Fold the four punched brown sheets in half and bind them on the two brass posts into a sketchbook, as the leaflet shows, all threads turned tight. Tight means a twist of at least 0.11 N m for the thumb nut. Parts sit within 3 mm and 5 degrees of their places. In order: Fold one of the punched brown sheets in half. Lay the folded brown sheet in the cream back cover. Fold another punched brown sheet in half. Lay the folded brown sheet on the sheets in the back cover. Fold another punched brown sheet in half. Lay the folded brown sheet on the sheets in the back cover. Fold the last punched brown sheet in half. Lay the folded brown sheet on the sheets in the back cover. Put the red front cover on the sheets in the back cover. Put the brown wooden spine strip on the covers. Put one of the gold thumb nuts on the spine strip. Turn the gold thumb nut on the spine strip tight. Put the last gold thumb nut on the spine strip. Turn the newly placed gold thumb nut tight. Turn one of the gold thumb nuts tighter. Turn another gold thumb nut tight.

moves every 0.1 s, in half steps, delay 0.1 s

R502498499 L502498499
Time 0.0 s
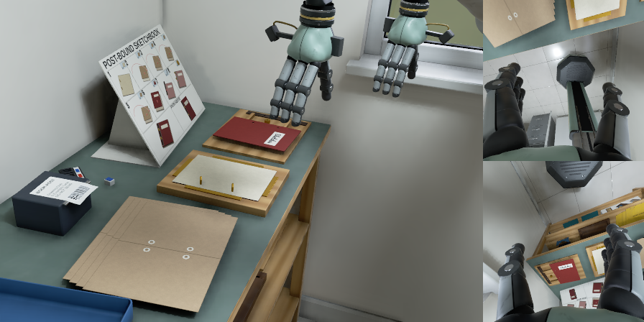C527 R593592539499600499440499420126t500425645i523574647m500574647r477574647e647494585 L535586481500600500560500580126t500576645i523426647m500426647r477426647e529491410

Lt500502499i500498499m500498499r500498499
Lt500510494i500490495m500490495r500490495
Lt500519487i500480489m500480489r500480489
Lt500524483i500476485m500476485r500476485
Lt500519484i500481486m500481486r500481486
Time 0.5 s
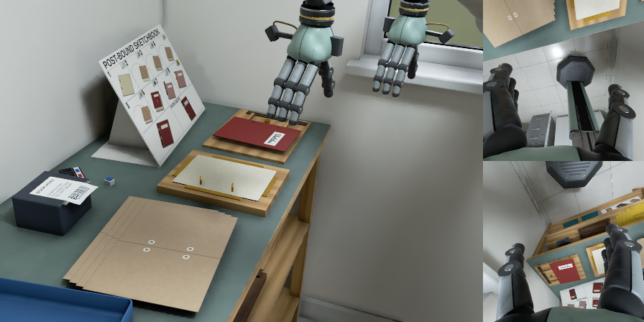C527 R593592539499600499440499420126t500425645i523574647m500574647r477574647e647494585 L535586481500600500560500580126t500591635i523408637m500408637r477408637e529491410

hold
Lt500506494
hold
Lt500501499i500501500m500501500r500501500
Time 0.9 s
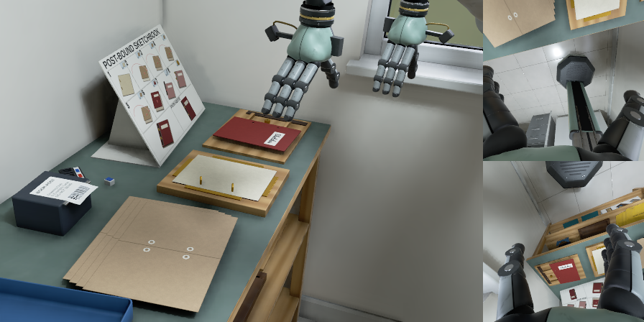C527 R593592539499600499440499420126t500425645i523574647m500574647r477574647e647494585 L535586481500600500560500580126t500602625i523399629m500399629r477399629e529491410

R488516482500496509500t500503500i500496500m500496500r500496500 L502506492502482499500t500496504i500504503m500504503r500504503
R462544453502488524500t500507500i500493500m500493500r500493500 L502518478504456500500t500493506i500508504m500508504r500508504
R446560432504484532500t500510500i500491500m500491500r500491500 L500526468506440499500t500490509i500510506m500510506r500510506
R440564426504482537500t500510500i500490500m500490500r500490500e421540478 L498526464508436498500t500488509i500511507m500511507r500511507
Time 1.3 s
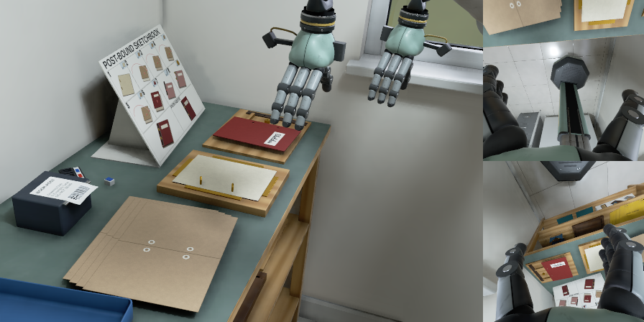C527 R586600531485599501446493416117t500431646i523566647m500566647r477566647e638499583 L535590477500600503536497593126t500597630i523407634m500407634r477407634e527496404

R439564424505482538500t500509499i500490499m500490499r500490499e417542471 L499526466507434496500t500488509i500511508m500511508r500511508
R443564427505482538500t500507499i500489499m500489499r500489499 L503526469504434495500t500489508i500511508m500511508r500511508
R445564430507484537500t500506500i500490500m500490500r500490500 L504526470504436495500t500490507i500512507m500512507r500512507e498528460
R443564431509484536500t500506500i500490500m500490500r500490500 L502524471507436496500t500490507i500512506m500512506r500512506e502528455
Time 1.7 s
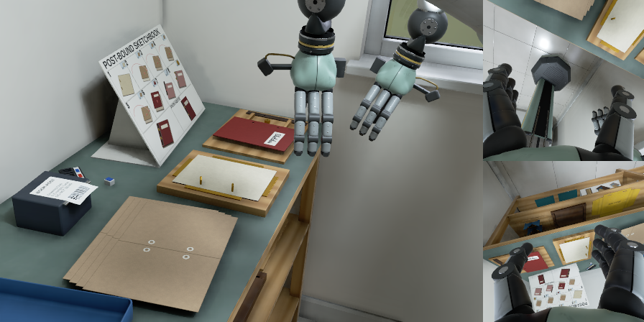C527 R572614516460592502461485409095t500441645i523553646m500553646r477553646e618510575 L534596470501600508487492599126t500584640i523420643m500420643r477420643e527503394

R441566428509484536500t500507500i500489500m500489500r500489500 L501524469506436494500t500489505i500512503m500512503r500512503e502532455
R442564429509484536500t500509500i500488500m500488500r500488500 L500526468505436493500t500488504i500510502m500510502r500510502e503534457
R442566429512486537500t500510500i500488500m500488500r500488500 L501526469505436493500t500490501i500510500m500510500r500510500e505536456
R443564431513488536500t500510500i500488500m500488500r500488500 L504526470505436493500t500495500i500509500m500509500r500509500e509534454
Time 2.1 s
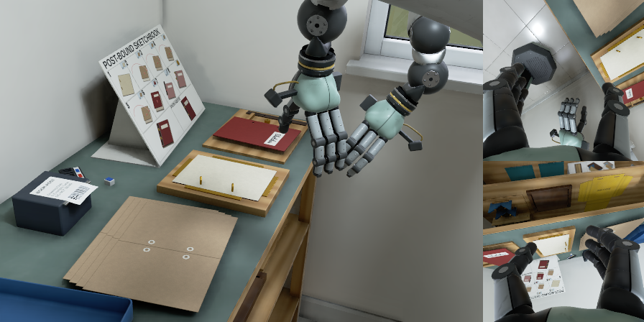C527 R558629500437578503475484404073t500449645i523540647m500540647r477540647e601527560 L534602464501599513441490580120t500571645i523434647m500434647r477434647e528510383

R460546449509490529500t500510500i500489500m500489500r500489500 L504526470506436490500t500496500i500510500m500510500r500510500
R486520478t500510500i500489500m500489500r500489500 L502524471506436490500t500494500i500510500m500510500r500510500
R501502497t500509500i500488500m500488500r500488500 L502524471505438488500t500491500i500511500m500511500r500511500e517550452
R504498503t500510500i500488500m500488500r500488500 L504526470505438488500t500489500i500511500m500511500r500511500
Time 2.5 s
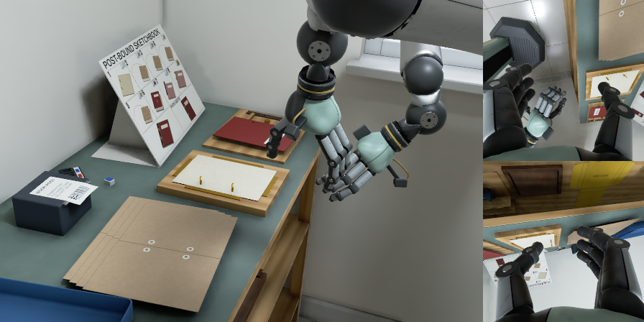C527 R553635493428569503481485403049t500460645i523526647m500526647r477526647e597535552 L533608457502598518410494543100t500565645i523447647m500447647r477447647e531520373

Rt500511500i500489500m500489500r500489500 L503526469505438488500t500489500i500511500m500511500r500511500
Rt500512500i500495500m500495500r500495500 L501526469505436488500t500490500i500511500m500511500r500511500
Rt500512500i500496500m500496500r500496500 L501526469506436485500t500490500i500512500m500512500r500512500
Rt500512499 L501524469505436484500t500490500i500505500m500505500r500505500
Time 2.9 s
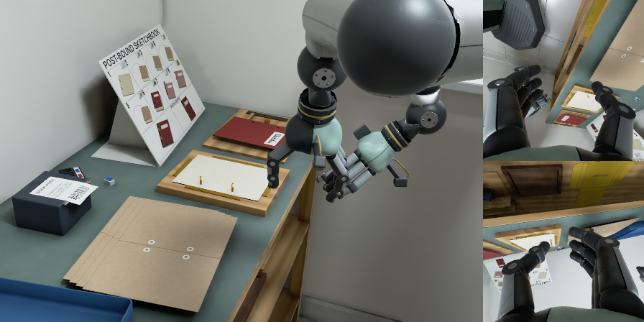C527 R552635494428569503482485403027t500472646i523517647m500517647r477517647e597535552 L533614450502597524400503495075t500553645i523460647m500460647r477460647e538529362

Rt500507499i500499500m500499500r500499500 L501524469505438484500t500489500i500505500m500505500r500505500
Rt500507498i500496499m500496499r500496499 L502526471505440484500t500489500
Rt500502500i500499500m500499500r500499500 L504526470505438484500t500489500
Rt500504500 L501524469505438484500t500498500i500503500m500503500r500503500
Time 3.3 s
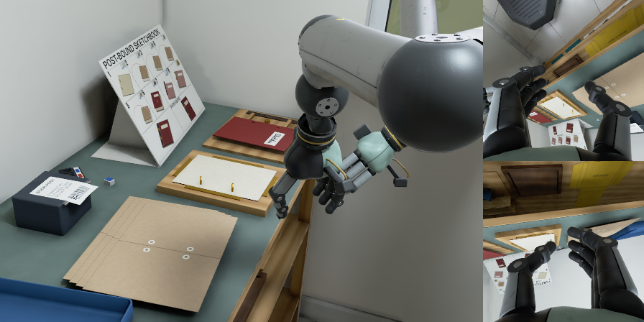C527 R552635494428569503482485403016t500480644i523514646m500514646r477514646e597535552 L533620444502596528415517450059t500542645i523465647m500465647r477465647e546537353

Rt500504499i500498499m500498499r500498499 L501526469505440481500t500492498i500506499m500506499r500506499
Rt500510496i500495498m500495498r500495498 L503526469504440479500t500498500i500500499m500500499r500500499e540514469
Rt500501500i500501500m500501500r500501500 L502524471504440479500t500496499i500501500m500501500r500500499e538510474
Rt500501500i500501500m500501500r500501500 L502526471504440479500t500499500i500497500m500497500r500497500e539514476
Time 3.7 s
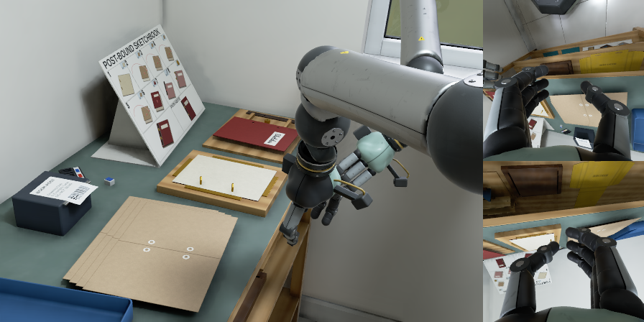C527 R552635494428569503482485403008t500486643i523512645m500512645r477512645e597535552 L533626437503594533449530419052t500537645i523467646m500467646r477467646e556541346

Rt500497502i500503501m500503501r500503501 L501526469504438479500r500498501e542518477
Ri500502501m500502501r500502501 L501526469504438479500i500498500m500498500e539516480
L503518477503456485500
L501506490501480493500
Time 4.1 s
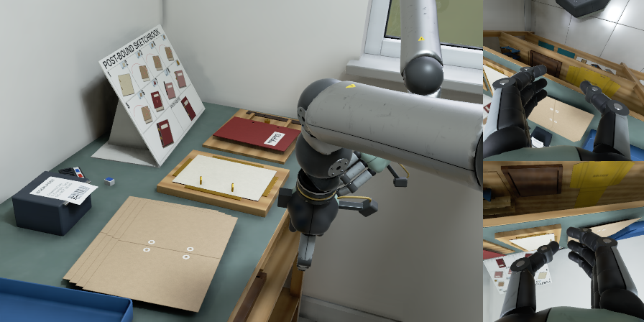C527 R553635493428569503482485403013t500483644i523514646m500514646r477514646e597535552 L533632431502593537492537408054t500537645i523465646m500465646r477465647e564544341

hold
hold
hold
L504498500
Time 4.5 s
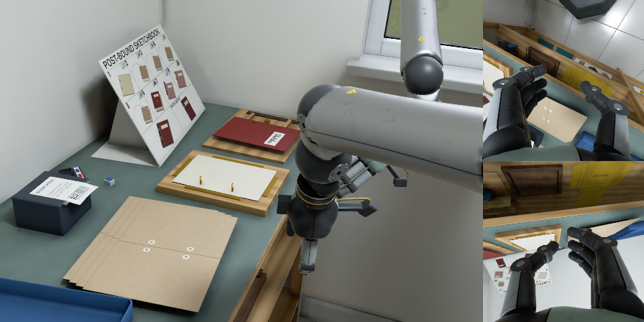C527 R552635494428569503482485403014t500483645i523515647m500515647r477515647e597535552 L532632431503593537494537407054t500537645i523465646m500465646r477465647e564544341

hold
R506498499 L507496501
L507496501
hold
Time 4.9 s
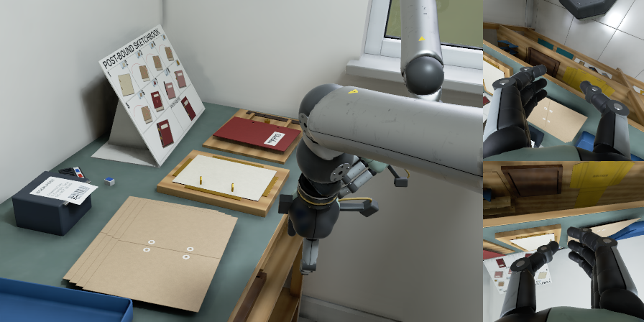C527 R553635494428569503482485403014t500483645i523515647m500515647r477515647e597535552 L533632431502593537493537407054t500537645i523465646m500465646r477465647e565544341

hold
hold
B506503502
B517509506
B529516510
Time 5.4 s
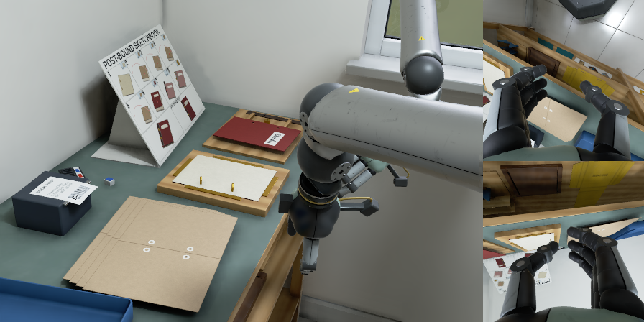C527 R550634493427569502482485403014t500483645i523515647m500515647r477515647e593535552 L531631430502593537494537407054t500537645i523465646m500465646r477465647e562544341

B540522514
B548527517
B552530518
B550529518
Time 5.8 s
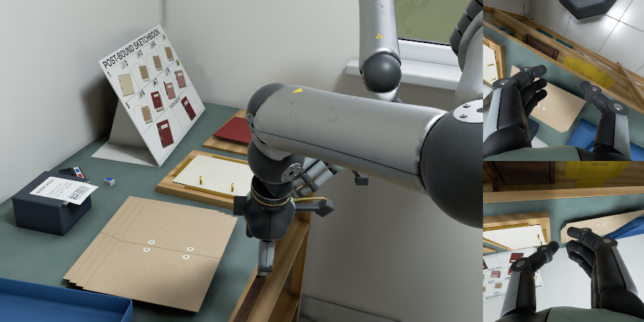C527 R524635491428569499487485402014t500483645i523515647m500515647r477515647e565535552 L508632427501593537499537407054t500537645i523465646m500465646r477465647e545544340

B547527517
R511494499 B541523515
L510494501501500502500 B533518512
B520511507
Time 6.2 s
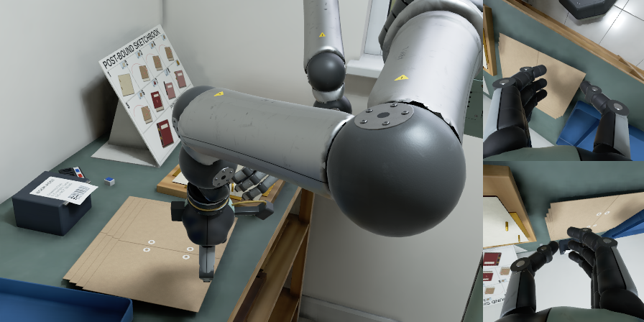C527 R502635487428569496492485401014t500483645i523515647m500515647r477515647e540535551 L489632423499593537503537407054t500537645i523465646m500465646r477465647e530544337

L507496501 B509505503
hold
hold
hold
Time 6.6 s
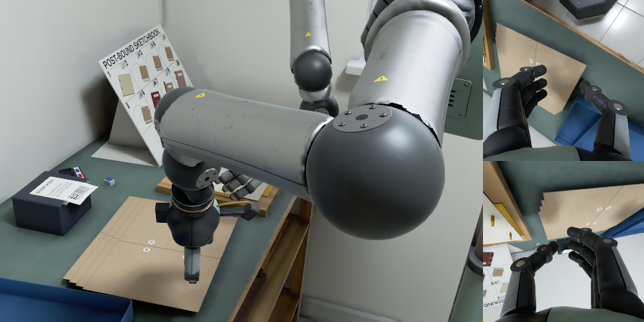C527 R500634487428569495492485401014t500483645i523515647m500515647r477515647e537535550 L488631423498593537503537407054t500537645i523465646m500465646r477465647e529545337

hold
hold
hold
hold
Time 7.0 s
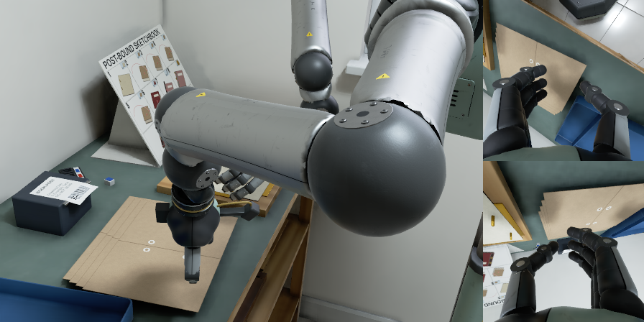C527 R499635487428569495492485401014t500483645i523515647m500515647r477515647e537535550 L486632423499593537503537407054t500537645i523465646m500465646r477465647e528544337

hold
hold
R483520510 L505514502
R460542518e503506505 L507532501e483484507
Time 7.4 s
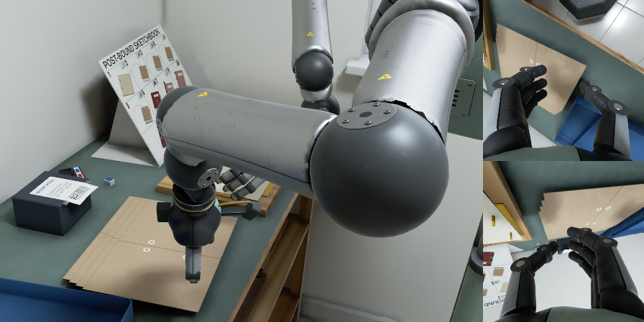C527 R498636488428569495492485401014t500483645i523515647m500515647r477515647e537535550 L487633423498593537503537407054t500537645i523465646m500465646r477465647e528544337

R452550520e507524517 L508538502e478476506
R456546520e512538525 L509536504e477482508
R470538517e514540524 L510536501e476488511
R485526511e512534518 L510536501e475492512
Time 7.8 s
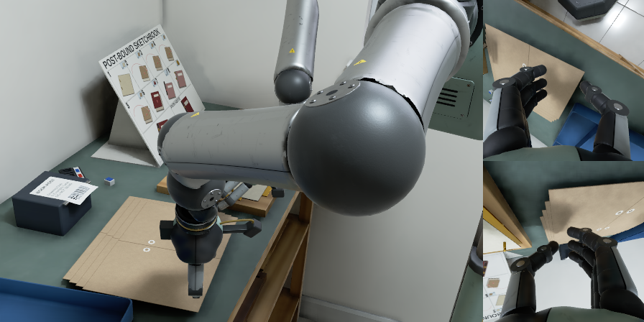C527 R488647492428569496492486401014t500483645i523515647m500515647r477515647e539542555 L488642423499593537503537407054t500537645i523465646m500465646r477465647e523540339

R495520503e510528513 L510536501e472494511
R500516500e507522508 L509534500500502500500e470494512
Re502510503 L507520501
hold
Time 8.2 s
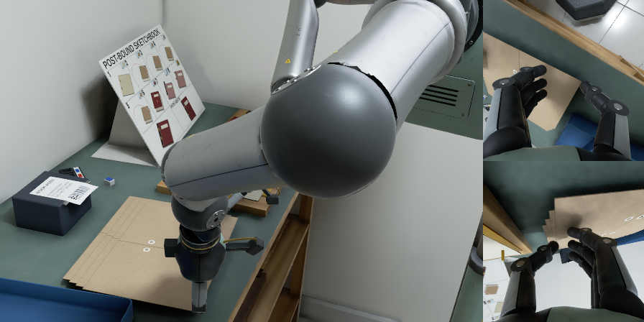C527 R487650492428569496492485401014t500483645i523515646m500515647r477515647e541547557 L490649423499593537503537407054t500537645i523465646m500465646r477465647e518539341

hold
R503500501
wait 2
L501498502
L499498503
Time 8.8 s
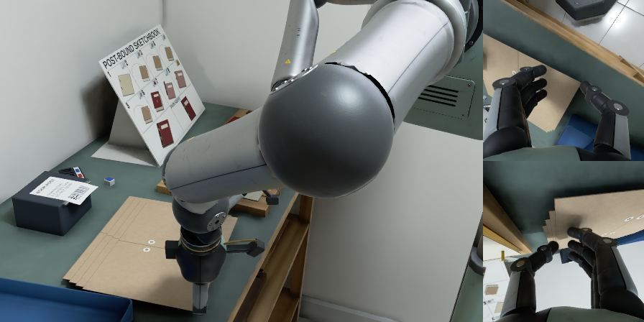C527 R488650492428569495492485401014t500483645i523515646m500515647r477515647e541547557 L490649423499593537503537407054t500537645i523465646m500465646r477465647e518539341

Ri500501500
hold
hold
R503502501e504510503
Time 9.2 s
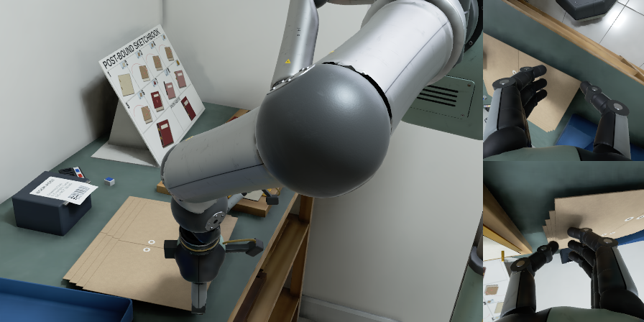C527 R487650492428569495492485401014t500483645i523515646m500515647r477515647e541547557 L489649424499593537503537407054t500537645i523465646m500465646r477465647e518539341

R503504501e507516508
Ri500501501
hold
hold
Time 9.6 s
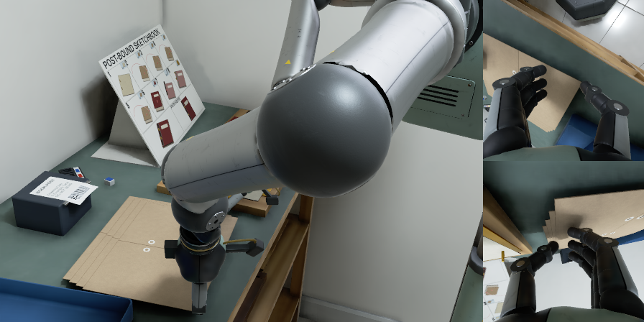C527 R487650492428569495492485401014t500483645i523515646m500515647r477515647e542548558 L490649424499593537503537407054t500537645i523465646m500465646r477465647e518539341

R502502499 L493514495
R499502498 L486528492500498500500
Ri500501501 L492530493
L500524500
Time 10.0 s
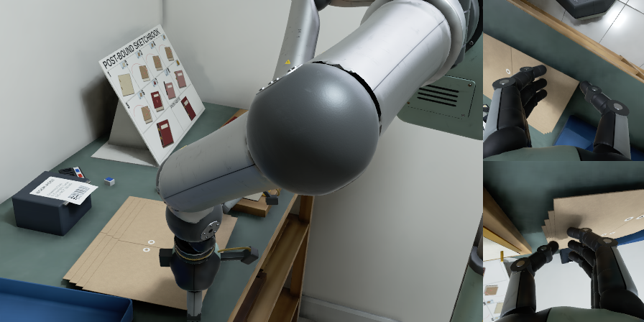C527 R487650492428569495492485401014t500483645i523514646m500515647r477515647e542549558 L487653422499593537503537407054t500537645i523465646m500465646r477465647e515539343

R501502502i500502502 L504512511
L506500522
L506488522t500501501
Ri500503502 L502474515
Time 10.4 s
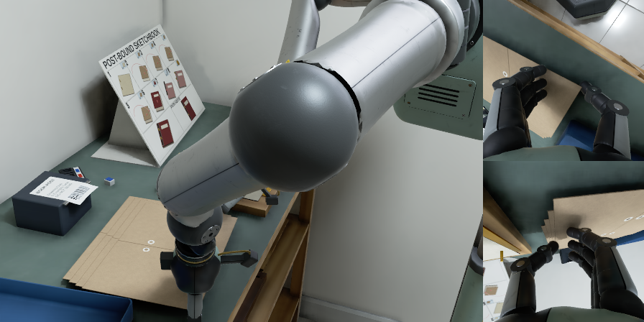C527 R487650492428569495492485401014t500483645i523514646m500515647r477515647e542548558 L488654426499593537503537407053t500536645i523465646m500465646r477465647e512540344

L501458513
L499446519
L495436528500502500500
Ri500504501 L491430537500504500500
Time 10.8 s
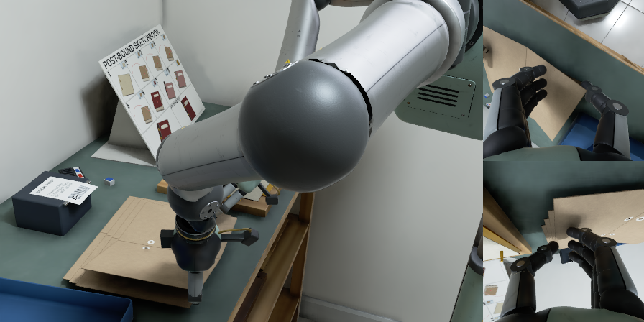C527 R487650492428569495492485401014t500483645i523514647m500515647r477515647e542548558 L487643429499593538503538407054t500537645i523465646m500465646r477465647e514539343

L487430546500506500500
L482430554500508500500
L477436561500510500500
L475444569500510500500
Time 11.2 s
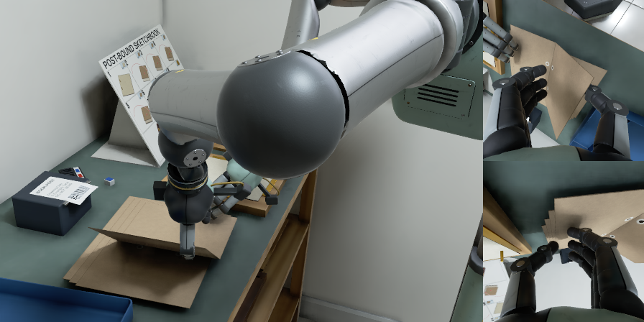C527 R487650492428569495492485401014t500483645i523515646m500515647r477515647e542548558 L483628441501593538498538407054t500537645i523465646m500465646r477465647e507538348

Ri500504502 L475452578500510500500
L480464582500512500500
L482476586500512500500
L482486590500512500500
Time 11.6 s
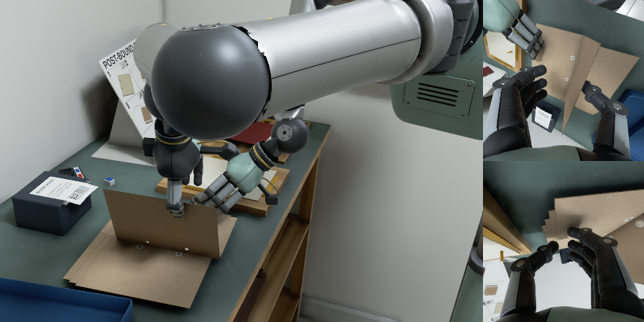C527 R487650492428569495492485401014t500483645i523515647m500515647r477515647e542548558 L478620459504593537490538408054t500537645i523465646m500465646r477465647e492536362

L485498588500512500500
L487506587501512502500e445494586
L487518587501510502500e453498588
R502500499 L490528581498508501500
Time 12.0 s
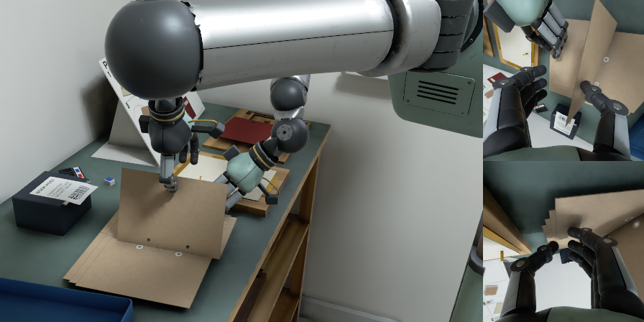C527 R487650492428569495492485401014t500483645i523515647m500515647r477515647e541548557 L474622478508593537482538409054t500537645i523465646m500465646r477465647e480535381

R506490503 L499532564497506502500
R511480508i500503501 L505532545497502502500
R530476520i500499499 L509524520
R550480532i500497498 L506514506
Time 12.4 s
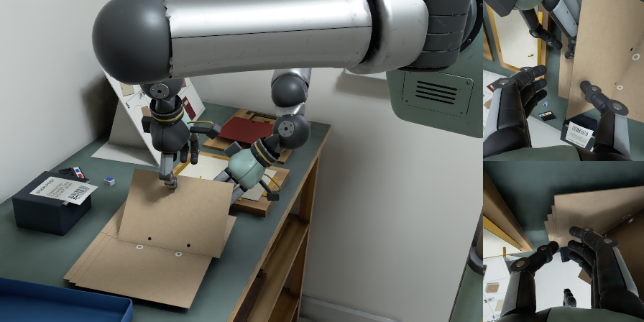C527 R488648493428569495492485401014t500483645i523518648m500515647r477515647e542547559 L474628488508594534479535409054t500537645i523465646m500465646r477465647e475537392

R560482538i500497499e526488547 L508520509497500502500
R557484537e534498557 L510532522495500503500
R534490524e526504538 L507542528495500503500
Re509502511 L506544527495500503500
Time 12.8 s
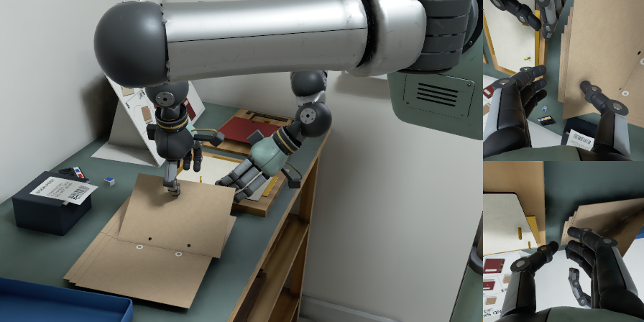C527 R500644502428569496492485401014t500483645i523515647m500515647r477515647e549545571 L475636492507595531479532408054t500537645i523465646m500465646r477465647e473541400

R502500499500498500500 L507546521494500501500
L505544518494500501500
R503498498 L508546514494500501500e497516543
R503498496e504508503 L507544512495500503500
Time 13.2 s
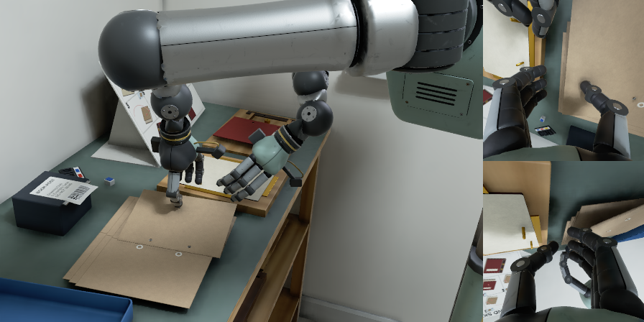C527 R500644501428569495493485401014t500483645i523515647m500515647r477515647e549545571 L476646496507596527479527406054t500537645i523465646m500465646r477465647e472545409

R498500476e505534502 L505526509
R493504456
R491506448
R491508450 L502496495
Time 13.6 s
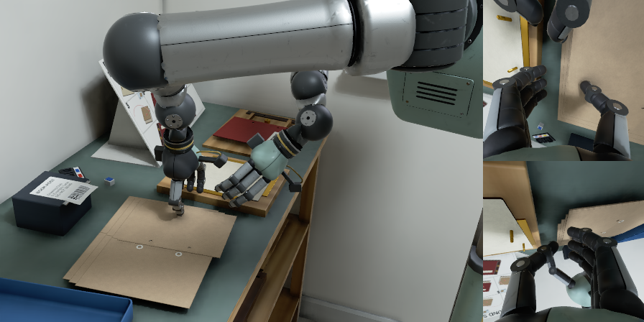C527 R499645495428569495493485401014t500483645i523515647m500515647r477515647e549551570 L476650497506597525478526406054t500537645i523465646m500465646r477465647e472547412

R494516469 L500486479498500501500
R499520487 L497478458496500500500
R503512498 L491484434
L486496414
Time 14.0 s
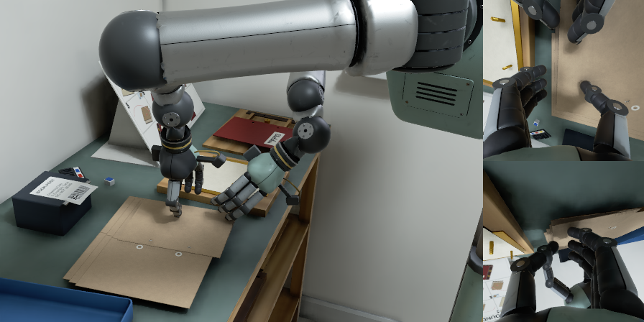C527 R498649489428569495493485401014t500483645i523515647m500515647r477515647e547557564 L475647488505597524478524405054t500537645i523465646m500465646r477465647e473544404

R502498499 L484500406
L486504409
L492512440
L497522474e504504491
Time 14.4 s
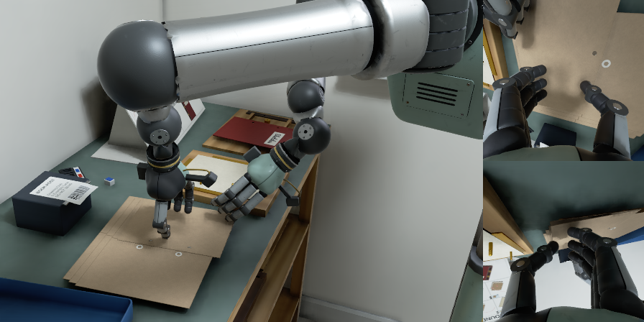C527 R498649489428569495493486401014t500483645i523515647m500515647r477515647e547557564 L471649470505597524479525406054t500537645i523465646m500465646r477465647e477544388

L500526496
L501524502
L503522501
hold
